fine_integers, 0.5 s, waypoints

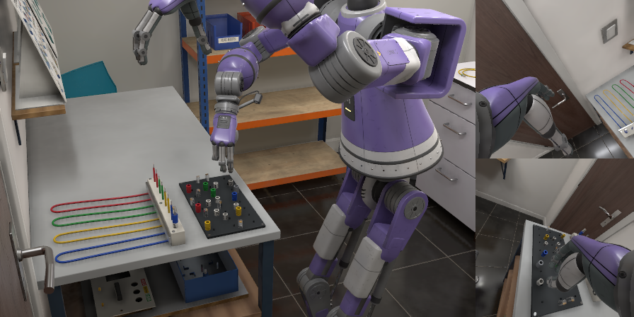R 320 -137 65, 0 0 -100, 50 86 0, 16, tips 15 31 124, 24 62 125, 6 62 125, -10 40 66. L 536 209 497, 0 0 -100, -100 0 0, 96, tips 15 12 123, 21 -106 124, 4 -106 125, -13 -107 122. Base. Camera 765 1156 773, -31 -84 -45, -94 35 -1
31972,-13728,6545,8174,30328,19,1629,1496,3108,12428,2389,6243,12533,598,6231,12543,-1006,4020,6607,53597,20915,49656,22201,-22207,51,9600,1506,1202,12308,2107,-10566,12423,400,-10620,12530,-1252,-10691,12154,0,0,0

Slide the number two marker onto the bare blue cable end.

31228,-14212,1578,8035,30372,17,1609,1500,3091,12431,2371,6183,12569,597,6248,12550,-1005,4025,6645,53604,20921,49662,22201,-22209,52,9600,1506,1202,12307,2107,-10566,12423,400,-10620,12530,-1252,-10691,12154,-7,-6,0
